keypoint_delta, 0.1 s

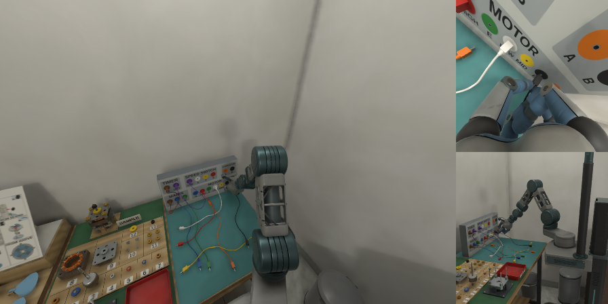R 13 685 727, -31 71 63, 90 0 44, 0, tips 0 -10 157, -23 0 94, 0 9 157, 17 0 122. Base. Camera 761, 0 51 86, 100 0 0

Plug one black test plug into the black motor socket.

R496498509503499502495499498t500517490i499500505m500483490r507500486 B500500500
